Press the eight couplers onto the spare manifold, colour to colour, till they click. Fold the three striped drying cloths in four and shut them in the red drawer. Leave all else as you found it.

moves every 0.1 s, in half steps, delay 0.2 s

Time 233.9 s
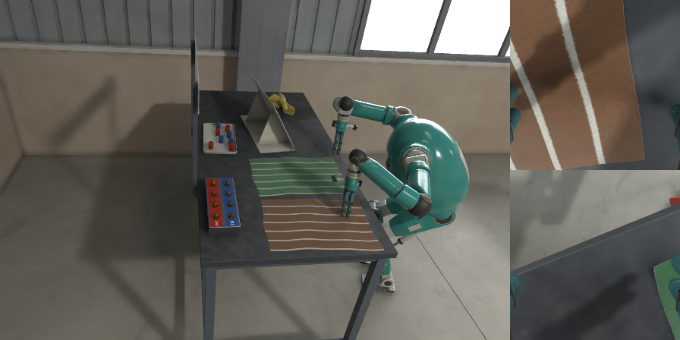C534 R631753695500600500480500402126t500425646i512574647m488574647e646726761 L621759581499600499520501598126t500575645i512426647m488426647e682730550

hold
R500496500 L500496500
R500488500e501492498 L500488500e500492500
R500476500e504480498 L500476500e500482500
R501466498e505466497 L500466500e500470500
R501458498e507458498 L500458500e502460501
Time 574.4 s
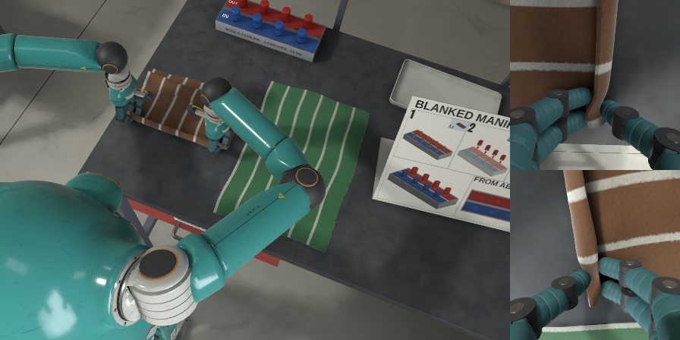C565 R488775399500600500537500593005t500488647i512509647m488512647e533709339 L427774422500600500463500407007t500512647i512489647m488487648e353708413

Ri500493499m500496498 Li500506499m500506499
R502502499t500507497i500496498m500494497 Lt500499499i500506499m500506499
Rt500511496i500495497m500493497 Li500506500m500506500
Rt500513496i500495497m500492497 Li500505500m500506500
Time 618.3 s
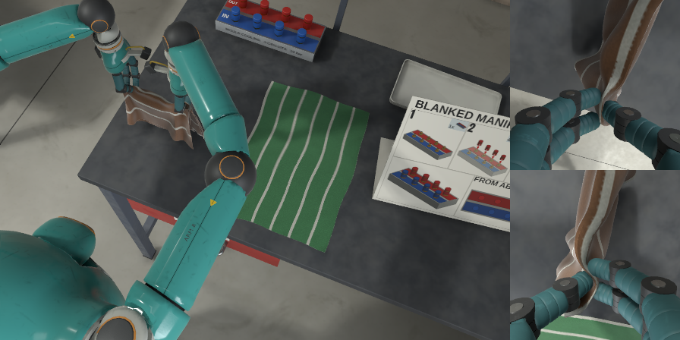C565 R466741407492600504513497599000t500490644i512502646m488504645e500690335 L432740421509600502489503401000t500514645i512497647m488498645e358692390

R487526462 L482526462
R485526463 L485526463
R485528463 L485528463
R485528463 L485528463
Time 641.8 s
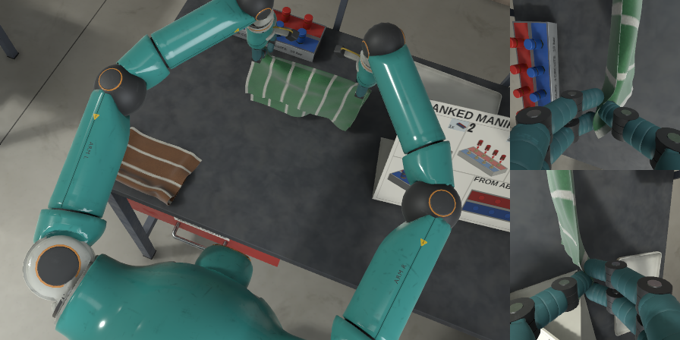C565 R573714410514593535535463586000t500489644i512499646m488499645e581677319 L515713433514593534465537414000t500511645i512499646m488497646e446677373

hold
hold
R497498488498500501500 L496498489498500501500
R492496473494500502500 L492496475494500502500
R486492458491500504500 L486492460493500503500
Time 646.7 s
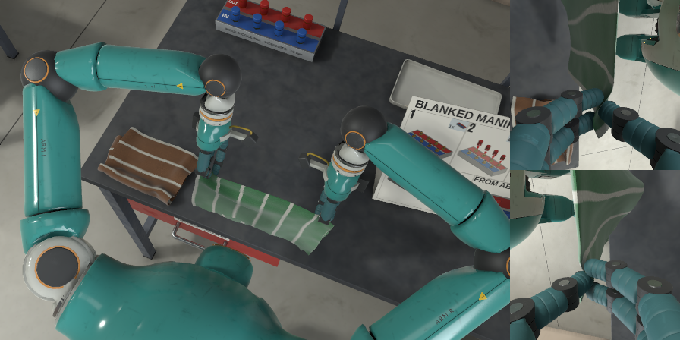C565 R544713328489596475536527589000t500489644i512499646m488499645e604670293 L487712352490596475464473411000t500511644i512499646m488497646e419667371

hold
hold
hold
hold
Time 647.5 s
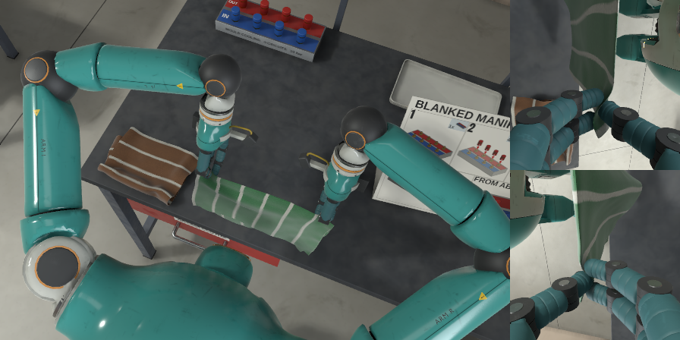C565 R544713328489596475536527589000t500489644i512499646m488499645e604670293 L487712352490596475464473411000t500511644i512499646m488497646e419667371

hold
hold
hold
hold
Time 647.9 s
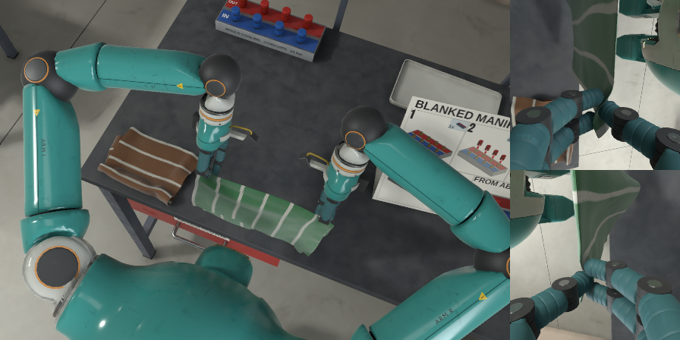C565 R544713328489596475536527589000t500489644i512499646m488499645e604670293 L487712352490596475464473411000t500511644i512499646m488497646e419667371

hold
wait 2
R503500501 L501502502
R506506509502498499500 L504508509502500499500
R509514518504500499500 L507514519504500499500
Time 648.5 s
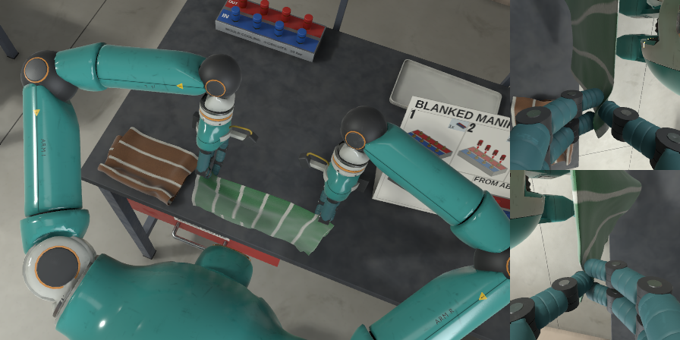C565 R544713329489596475536527589000t500489644i512499646m488499645e604670293 L487712352490596475464473411000t500511644i512499646m488497646e419667372

R511522528507500497500 L511524528507502497500
R514530535509500494500e498506505 L514530535509502496500
R516534541510500494500 L515534537509500496500
R516532541511500496500 L515534539511500496500
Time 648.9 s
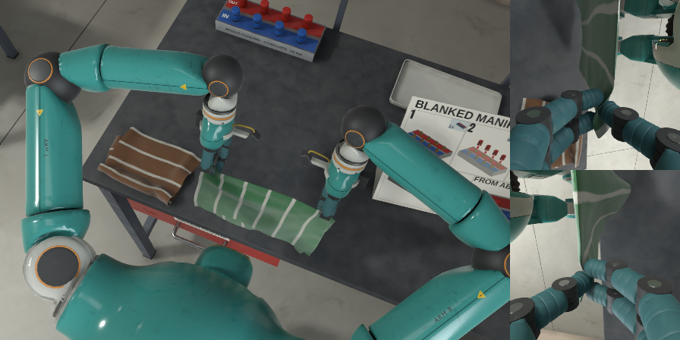C565 R547717334492597479537523590000t500489644i512499646m488499645e604672294 L489717357492597479463478410000t500511644i512499646m488497646e420670372

R518534540509498496500 L515536539511502496500
R516534541509498496500 L517534538512502497500
R515536539509500496500 L515536539510500498500
R515536539509500496500 L515536539509500496500
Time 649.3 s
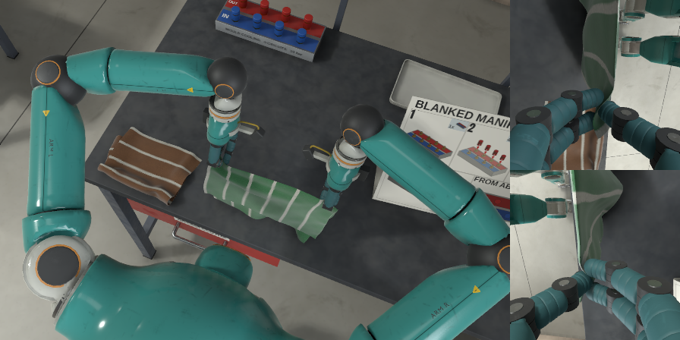C565 R550725343495599486537515592000t500489644i512499646m488499645e603675296 L493724366494599487463486408000t500511644i512499646m488497646e422673373

R515536539509500496500 L515536539509500494500
R515536537509500496500 L515536539509500496500
R515536539510500498500 L515538537509500496500
R517536538510500498500 L515538537509500496500
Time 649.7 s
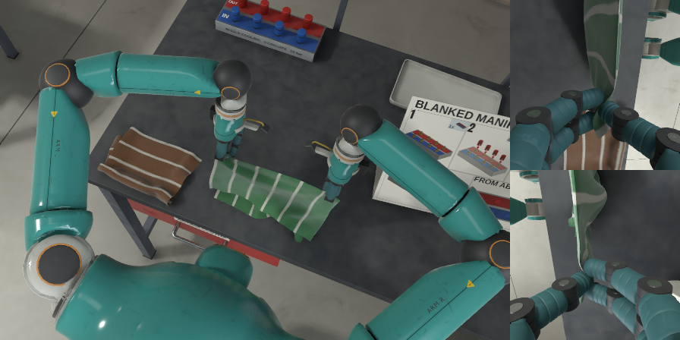C565 R553732351498600492537508592000t500489644i512499646m488499645e603679299 L496731374497600493463492408000t500511644i512499646m488497646e423677374

R517536538509500496500 L515536539509500496500e510512503
R515536539509500496500 L515536539509500496500e510512503
R515538539509500496500 L515538539509500496500e510516505
R515538537507500497500 L515540537507500497500e510520505
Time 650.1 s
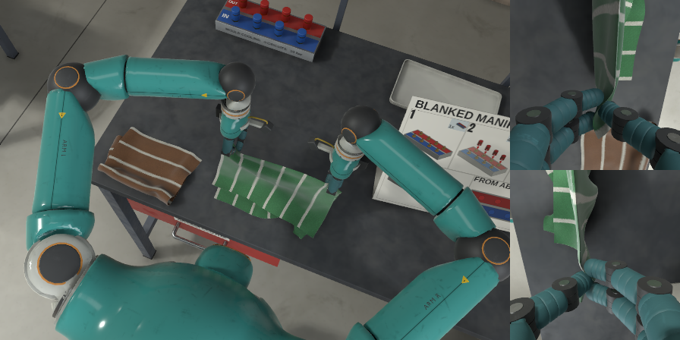C565 R557740359500600498537502593000t500489644i512499646m488499645e602683300 L499739382499600499463499407000t500511644i512499646m488497646e425680375

R515538537506500498500 L515538537e514520503
R515538537 L515536537503502497500
R515540537 L514540535
R515540537502500499500 L515542537502500499500
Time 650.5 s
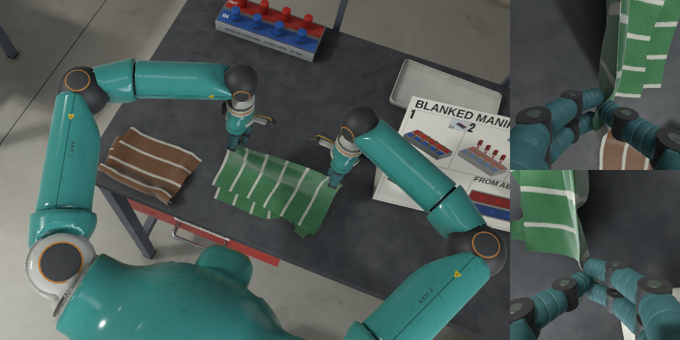C565 R560748366501600502537498593000t500489644i512499646m488499645e601687303 L502747390501600502462502407000t500511644i512499646m488497646e428684376

R517540536 L517540536
R516540535e485516517 L514540535
R514540535 L514540535
R514538535 L514540535
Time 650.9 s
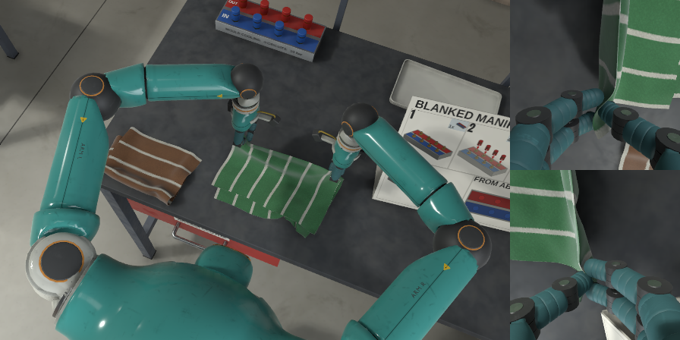C565 R563757374501600502537498593000t500489644i512499646m488499645e598692307 L505756397501600503462503407000t500511644i512499646m488497646e433690376

R514540535 L514542535
R514538535 L514540535
R514538535 L514538535
R515536533 L514536535
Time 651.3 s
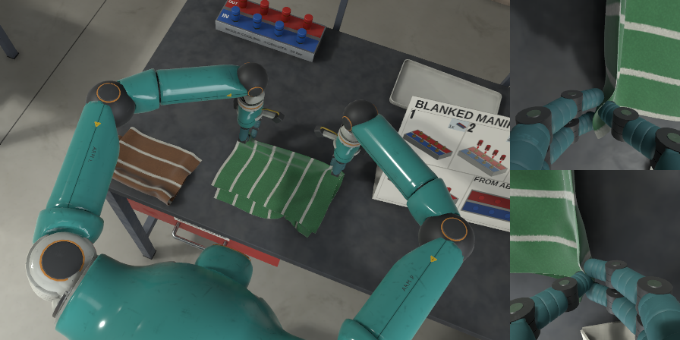C565 R566765382502600502537497593000t500489644i512499646m488499645e593697312 L508764405501600503462503407000t500511644i512499646m488497646e439695376

R513530527 L512530530
R508520520 L508520520
R504510511 L504510509
hold
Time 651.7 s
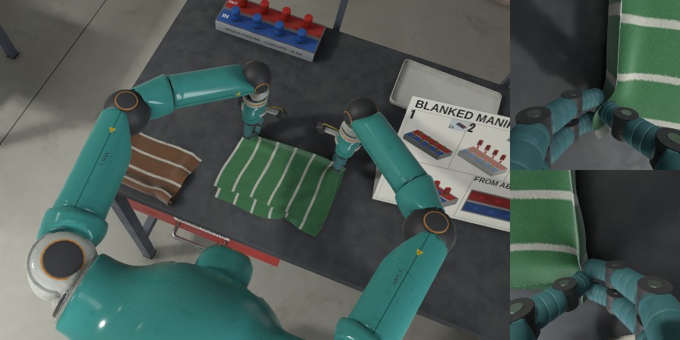C565 R569771388502600502537497593000t500489644i512499646m488499645e588701315 L511771411501600503462503408000t500511644i512499646m488497646e446700374

hold
hold
hold
R500498500t500522487i500484490m500486491 L499498503t500477487i500517490m500517490
Rt500506495i500503497m500504498 Lt500493496i500499497m500500497
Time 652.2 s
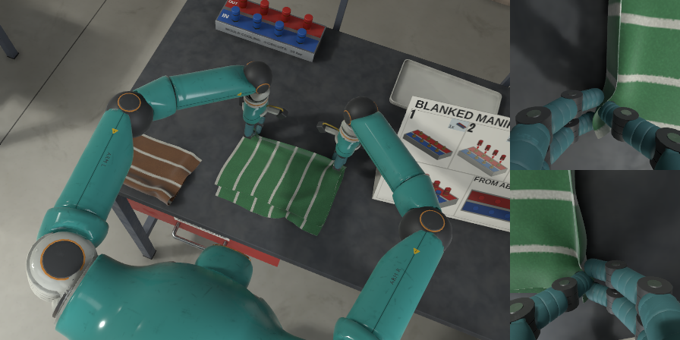C565 R569772388502600503537497593000t500489644i512499646m488499645e588701316 L511771411501600503462503408000t500511644i512499646m488497646e446700374

R500496500t500486501i500524501m500524502 L500496500t500513500i500480500m500480500
R500496500t500479502i500530501m500530502 L500496500t500521501i500474500m500474500
Rt500476503i500528502m500528502 Lt500523502i500473501m500473501
Rt500487501i500516500m500516500 Lt500513501i500483501m500485501
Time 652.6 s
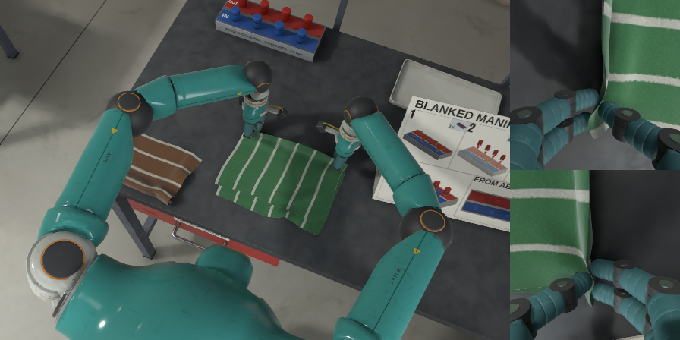C565 R569771388502600503537497593018t500480644i512516646m488516646e588701316 L511770412501600503462503408018t500520644i512486646m488484646e446700374

R500500500t500496500i500506500m500506500 Lt500504500i500492500m500494500
Li500498500
R500498500t500498500i500502500m500502500 L502498499t500502500i500497500m500498500
R500486500501500502500t500498500 L501484497
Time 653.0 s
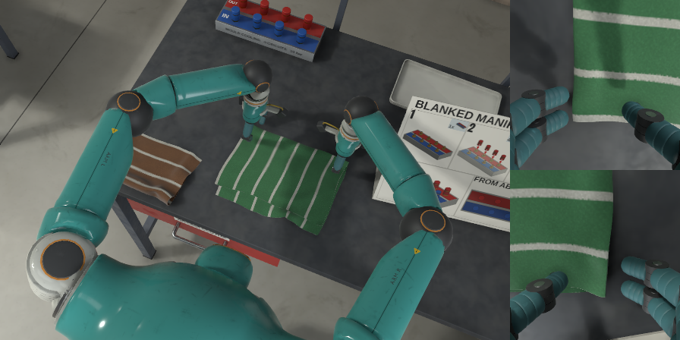C565 R569771388502600503537497593046t500468646i512531646m488531646e588701316 L511770412501600503462503408046t500532645i512469646m488469646e446700374

R498470501501498502500m500502500 L500470494499498498500
R495458498501490502500 L497458482501488497500
R490452497501480502500 L495452465499480498500
R488452496501474502500e506470498 L492452452499474498500
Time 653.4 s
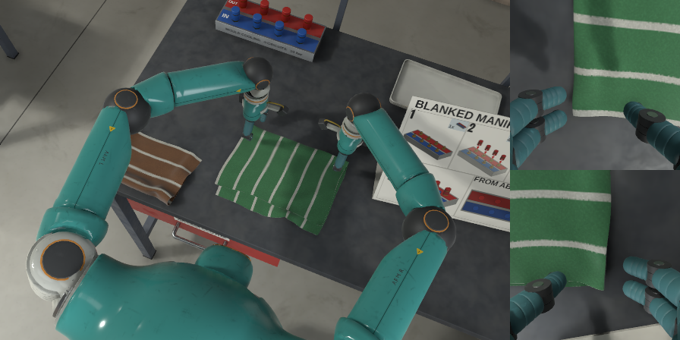C565 R568765388501600503534497594049t500466645i512532646m488532646e589698315 L511765410501600504466504406049t500534645i512467646m488467646e443696375

R486458497501470502500 L491458445499468498500
R484470498501466502500 L491468445497466499500
R482478498499466503500 L495476448497466499500
R481488501499466503500 L499486453500466500500
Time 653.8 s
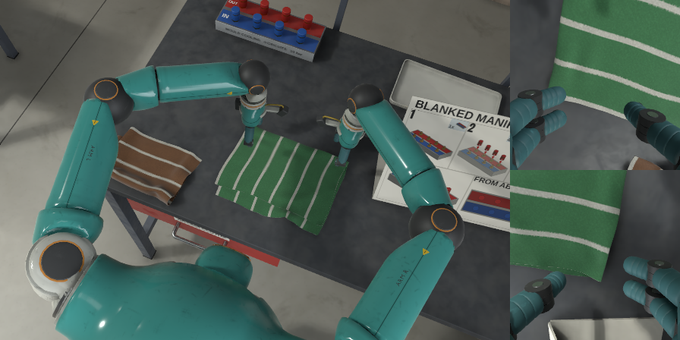C565 R565756388499600504513496599049t500466645i512532646m488533646e590693315 L509756399503600504487504401049t500534645i512467646m488467646e436691376

R481494505500466504500 L502494456500466500500
R481498505499466503500 L504500455499466498500
R483500505499466503500 L504500455499466498500
R481500505501466502500 L504500455500466500500
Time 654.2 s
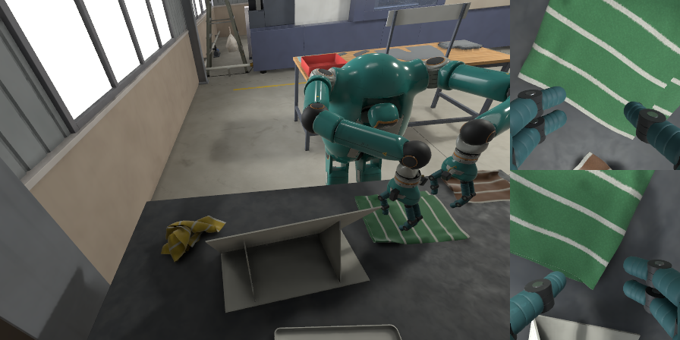C538 R595654380505600500552497414049t500466645i512532646m488533646e542592435 L643653400499600494448504585049t500534645i512467646m488467646e707588443

R520500505500466498500 L478500539500466500500
R520500503502466498500 L478500537500466502500
R520500503502466498500 L480500537498464502500
R520500503500466498500 L480500537498466502500
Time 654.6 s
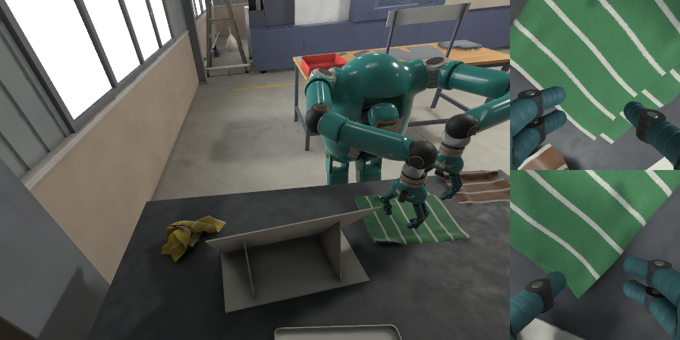C538 R600654381506600502572497431049t500466645i512532646m488533646e545593434 L638653409500600493428504569049t500534645i512467646m488467646e707587443

R520500503500466498500e518496497 L478500537500466502500
R520502505502466498500e522496497 L477502531500466500500
R520502503502466498500 L477504525500466500500
R520506503502466498500 L477504515500466500500
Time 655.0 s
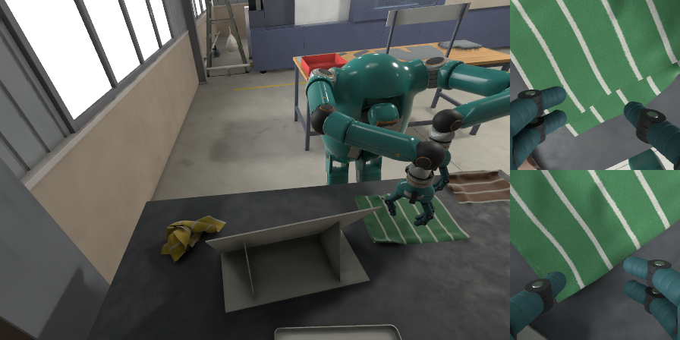C538 R604654381506600505587497452049t500466645i512532646m488533646e550593434 L633653416500600492413504548049t500534645i512467646m488467646e705586442

R522508503500466500500 L476506509500466500500
R522508501500466500500 L476508505500466500500
R522508501500466500500 L474508505500466500500
R522508503500466500500 L476508503498466500500
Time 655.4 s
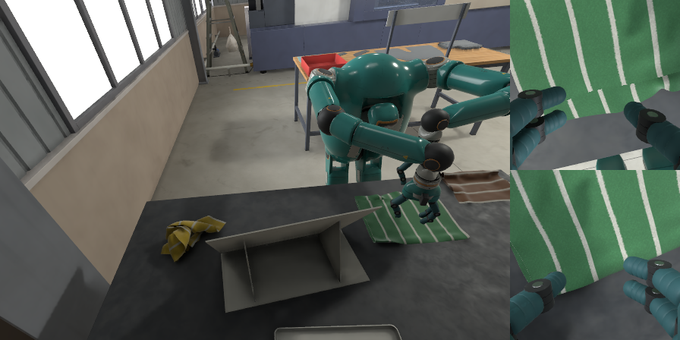C538 R609655382505600507597497476049t500466645i512532646m488533646e555594433 L628655419502600492403504524049t500534645i512467646m488467646e700587440

R522508503500466500500 L474508503498466498500
R520506503500466500500 L474508505500466498500
R520508501500466500500 L474508505500466500500e470498495
R522508501500466500500 L476508503498466500500
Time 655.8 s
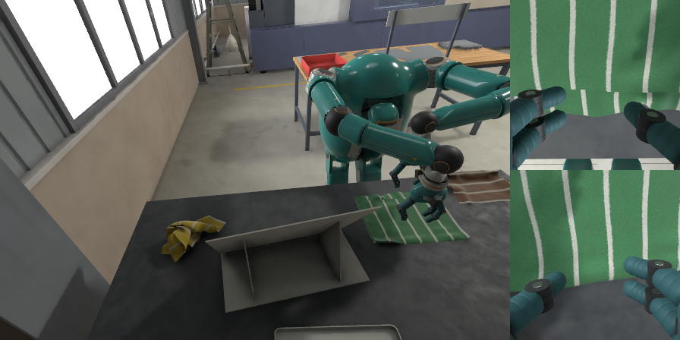C538 R613657383503600509600497502049t500466645i512532646m488533646e561596433 L623656420504600492400504499049t500534645i512467646m488467646e693588439

R522508503502468500500 L476506503498466500500
R516506503500474500500 L480506503500472500500
R512504501500482500500 L486504503500480500500
R508502500500490500500 L492502502
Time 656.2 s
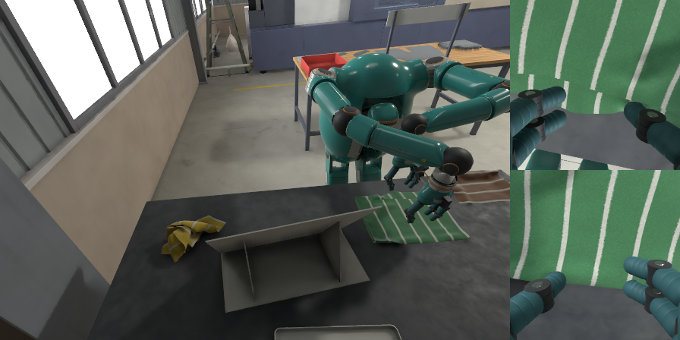C538 R617659383501600510597497524049t500466645i512532646m488533646e568597433 L618658420506600492403504475049t500534645i512467646m488467646e687588438

L498500500500498500500
hold
hold
hold
hold
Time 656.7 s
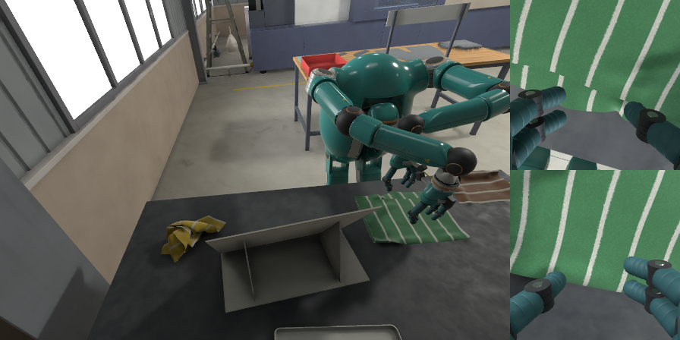C538 R618659383500600510596497529049t500466645i512532646m488533646e569597433 L617658421506600493405504470049t500534645i512467646m488467646e686588438

R498508498 L502508496
R498514494 L506516492
R500524490500502498500 L509524488500502502500
R503528488 L511528484500504502500
R501532488500504500500 L511532486
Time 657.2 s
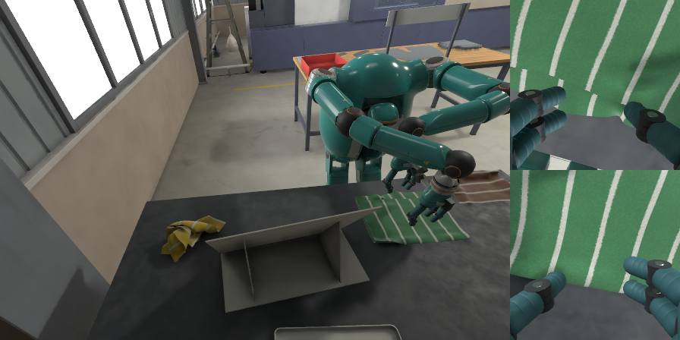C538 R618662382501600510596496528049t500466645i512532646m488533646e570598434 L618661419506600493404503471049t500534645i512467646m488467646e687590438

R500534490 L508534490500502500500
R500536494 L504536494
R500536498 L502534496
R500528498 L502528498
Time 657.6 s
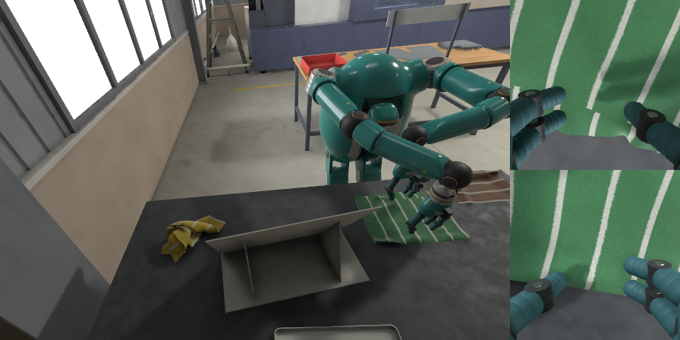C538 R618669380501599510596496527049t500466645i512532646m488533646e575602435 L620668417506600493404503473049t500534645i512467646m488467646e687595438

R500522500 L500520498
R500512500 L500512500
hold
hold
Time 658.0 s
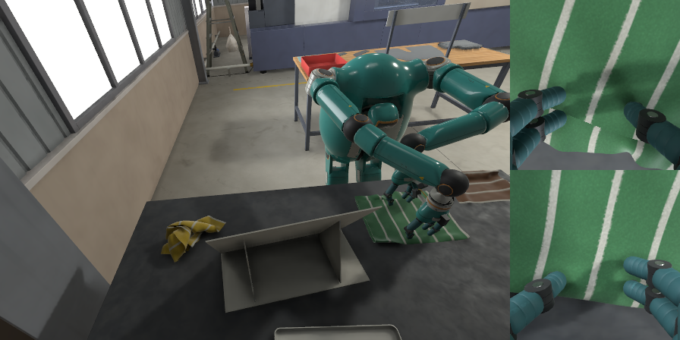C538 R618674380501599510596496527049t500466645i512532646m488533646e577605435 L620673416506600493404503473049t500534645i512467646m488467646e687597438

hold
R500502500
R500504500 L500504500
R500506500 L500506498
R500508500 L500508500
R500508500500500498500
hold
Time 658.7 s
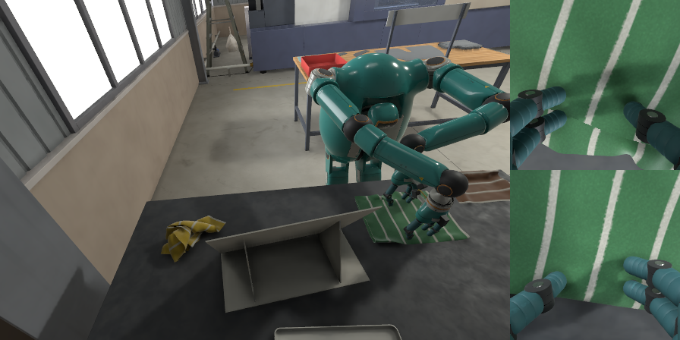C538 R618674380501600510596497527049t500466645i512532646m488533646e577605436 L620673416505600492404503473049t500534645i512467646m488467646e687598438

Lt500501501
hold
Rt500499501
hold
hold
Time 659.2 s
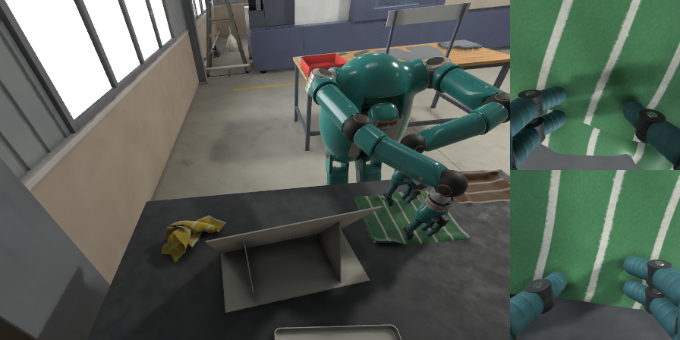C538 R618674380501600509596497527049t500466645i512532646m488533646e577605436 L620673416505600492404502473049t500533645i512467646m488467646e687598438

R502506500t500504500i500495500m500495500 Lt500496500i500505500m500505500
L502506500
R500504500t500505500 L502504500t500495500
Ri500495500m500495500 Li500505500m500505500
R502504500t500504500i500496500m500495500 Lt500496500i500505500m500505500
Rt500504500i500496500m500495500 Lt500496500i500505500m500505500
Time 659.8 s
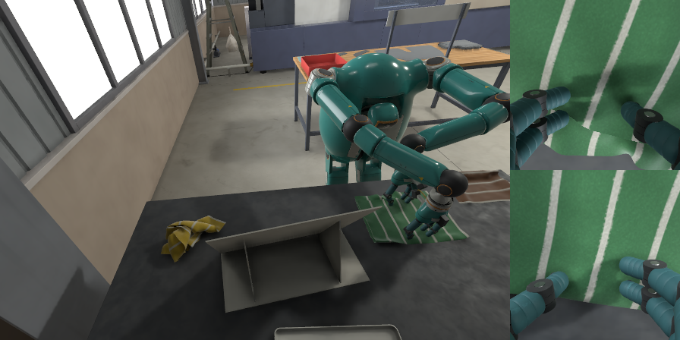C538 R618674380501600509596497527042t500469645i512528646m488528646e576605435 L620673416505600492404503473042t500530645i512472646m488470646e687598438

Rt500504500i500496500m500495500 Lt500496500i500505500m500505500
R502506500t500504500i500496500m500495500 L502506500t500496500i500505500m500505500
Rt500504500i500496500m500495500 Lt500496500i500505500m500505500
Rt500504500i500496500m500495500 Lt500496500i500505500m500505500
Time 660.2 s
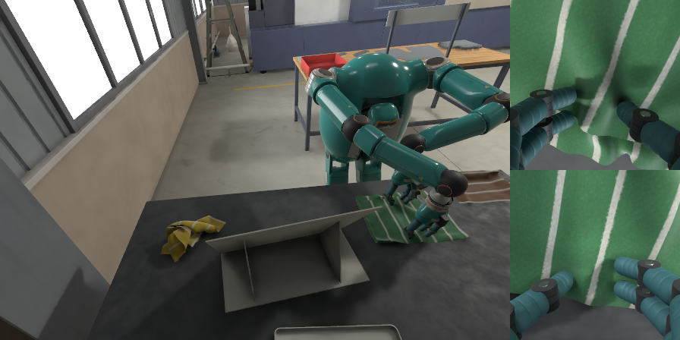C538 R618674380501600509596497527033t500473645i512523646m488523646e576605435 L620673416505600492404503473033t500527645i512477646m488475646e687598438

Rt500504500i500496500m500495500 Lt500496500i500505500m500504500
R500508500i500496500m500495500 Lt500496500i500505500m500504500
Rt500503500i500496500m500495500 Lt500496500i500505500m500504500
Rt500503501i500496500m500495500 L500508500t500496500i500505500m500504500
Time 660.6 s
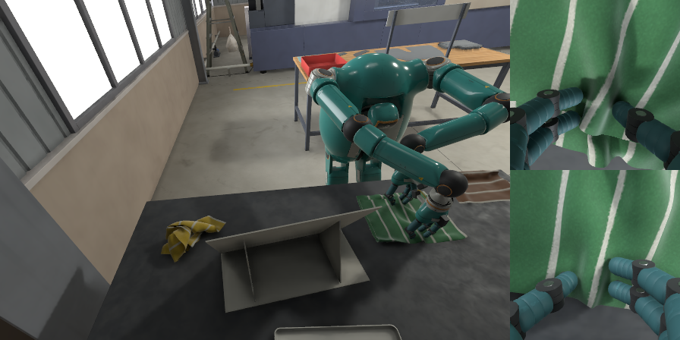C538 R618674380501600509596496527024t500477645i512519646m488518646e576605435 L620673416505600492404503473024t500523645i512483647m488480646e687598438

Rt500503501i500496500m500495500 Li500505500m500504500
Rt500503500i500496500m500495500 Lt500497501i500505500m500504501
Rt500504500i500496500m500495500 L502506500t500497501i500505500m500504501
Rt500504500i500496500m500495500 Lt500496501i500505500m500504501
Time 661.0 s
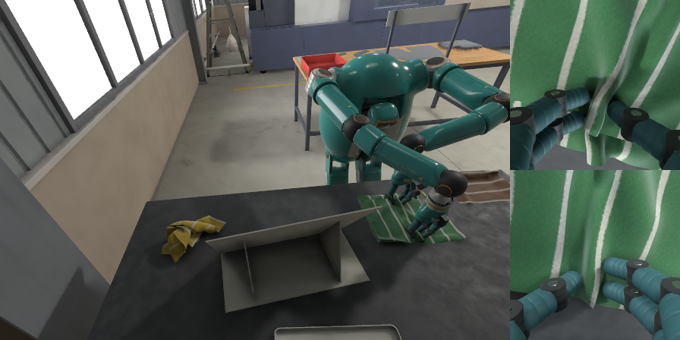C538 R618674379501600509596496527016t500481645i512514646m488513646e576605435 L620673416505600492404503473015t500519645i512488647m488484646e687598438

Ri500496500m500496500 Lt500495500i500505500m500505500
Rt500504500i500495500m500496500 Lt500494500i500506500m500506500
Rt500499500i500495500m500495500 Lt500499499i500506499m500506499
Ri500494500m500495500 Li500507499m500506499
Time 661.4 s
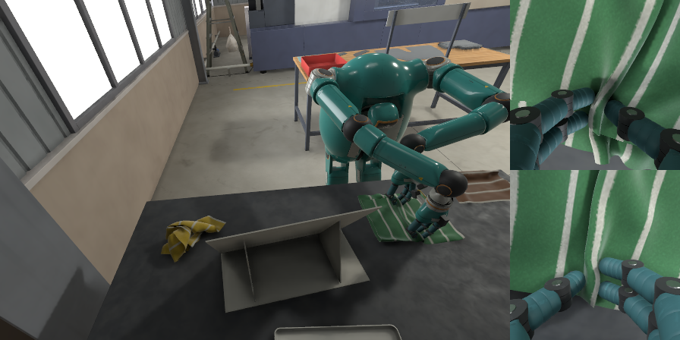C538 R618674380501600509596496527010t500483645i512511647m488509647e576605435 L620673416505600492404503473009t500516646i512492647m488488647e687598438

Ri500494500m500500499 Li500503498m500506499
Ri500493499 Li500502499m500506500
Ri500493499m500501500 Lt500499500i500502499
R498508500t500503499i500495497m500497499 Lm500501499
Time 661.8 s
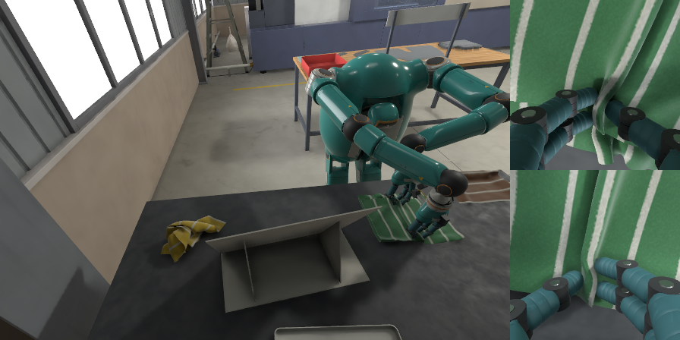C538 R619674380502600509596496527009t500481645i512508648m488507646e576605435 L620673416505600492404503473007t500518646i512494647m488493647e687598438

Rt500512495i500489494m500489496 Lt500490496i500509496m500506496
Rt500522490i500481490m500482492 Lt500480491i500516492m500514493
Rt500527486i500478487m500479489 Lt500471485i500523487m500521489
Rt500523488i500480489 Li500521488
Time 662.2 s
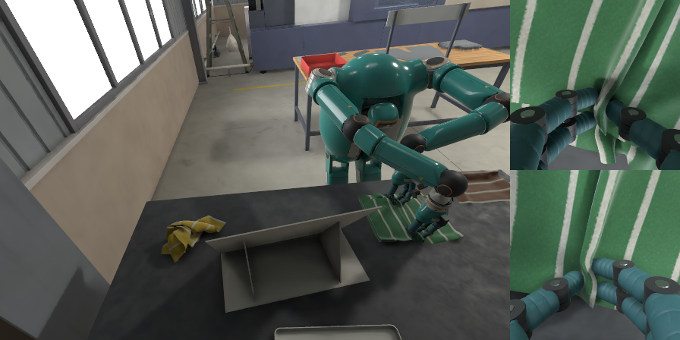C538 R618674380502600509596496527003t500485644i512504646m488506645e576605435 L620673416505600492404503473003t500516645i512496647m488496645e687598438

Lt500474486
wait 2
R498496500 L500496502
R500482500 L500484502
R500462500500500502500 L500464502
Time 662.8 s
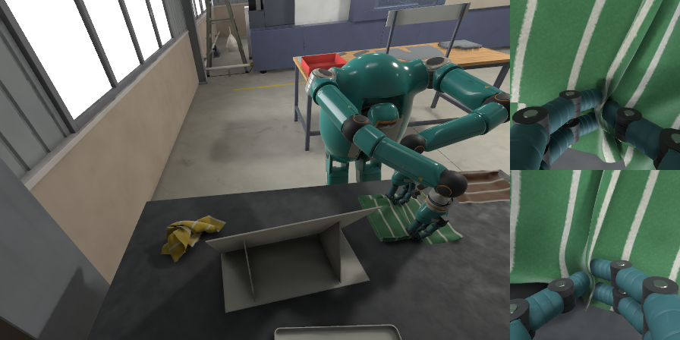C538 R618674380501600510596496527000t500487643i512502646m488504645e576605435 L620673416506600492404503473000t500513644i512498645m488498645e687598438

R500446504 L502450502
R500442506 L502444504
R500442506 L500446508
R500442506 L500444508
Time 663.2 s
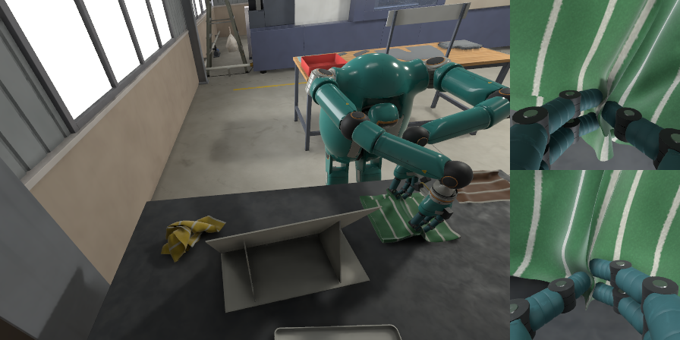C538 R618664381501600509596497526000t500488643i512502646m488504645e573600434 L620663417506600492404503473000t500513644i512498645m488498645e688592438

R500442508 L500444506
R500442508 L500444508
R500442506 L502444508
R500442506 L502442506
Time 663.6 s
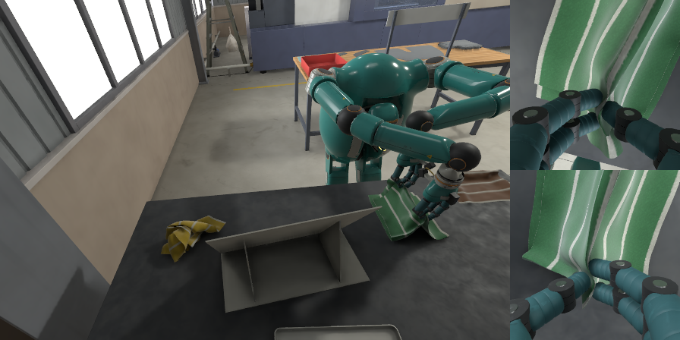C538 R618651382501600509596497526000t500488643i512502646m488504645e569594433 L620651418505600492404503473000t500513644i512498645m488498645e689585439

R500444508500498500500e494464500 L500444508
R500448508 L500448506
R498452508500500500500 L504452504
R494464508502510500500 L510464502502510500500
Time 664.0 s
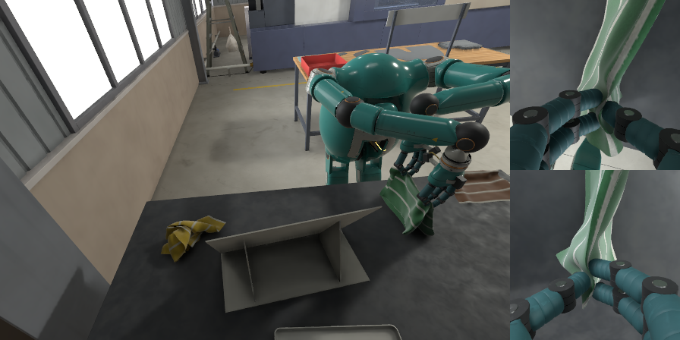C538 R618639384501600509596497527000t500488643i512502646m488504645e568587433 L620638420505600492404503473000t500513644i512498645m488498645e690578440

R492476506502522500500 L514476499500522500500
R490486506500528500500 L516486495500528500500
R488492507500528500500 L518492493500528500500
R486494507500528500500 L520496495500528500500
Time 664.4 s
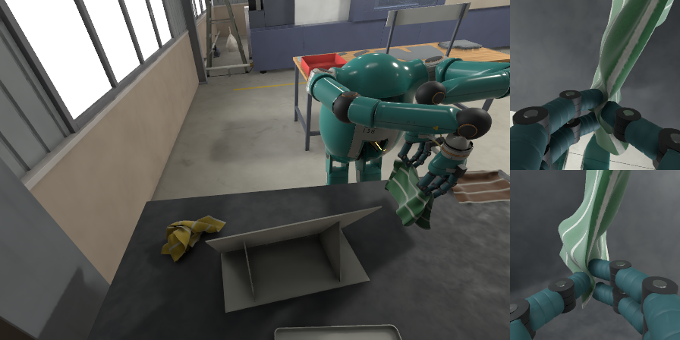C538 R617633385502600509599497514000t500488643i512502646m488504645e564584433 L623632419504600492401503485000t500513644i512499645m488499644e693575441

R486496507502530500500 L520496493500530500500
R486496507502530500500 L520494493500530500500
R486496507502530500500 L520494493500530500500
R486494505500530500500 L520494493500530500500
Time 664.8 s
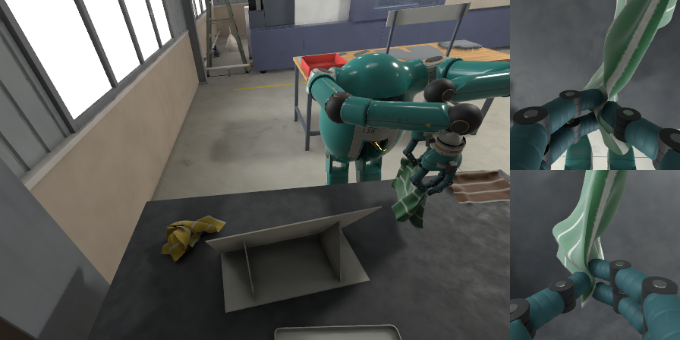C538 R614632387504600509600496492000t500488643i512502645m488504645e559584433 L627631418503600491400503507000t500513644i512499645m488499644e698576442

R488494507500528502500e476490503 L520496493500528500500
R486494507500528502500 L520496493500528500500
R488494507500530500500 L520496493502530500500
R488498507502530500500 L518496491500530500500
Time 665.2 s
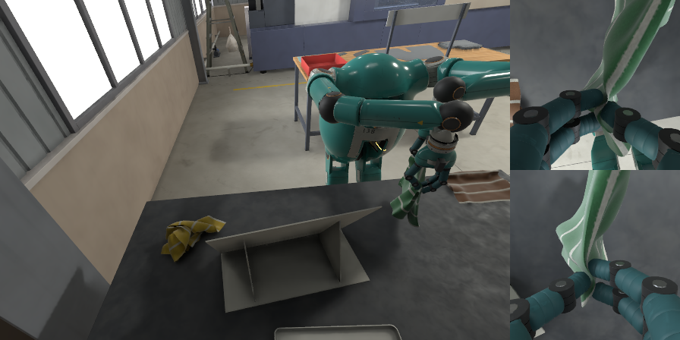C538 R611630388505600507595497470000t500488643i512502645m488504645e553583434 L631630417501600491404504529000t500512644i512499645m488499644e703576443

R490498510502528500500 L516498489500530500500
R491500512500530500500 L513500485500530500500
R493502512500530500500 L511502480500528500500
R493502512500528500500 L509502480500528502500
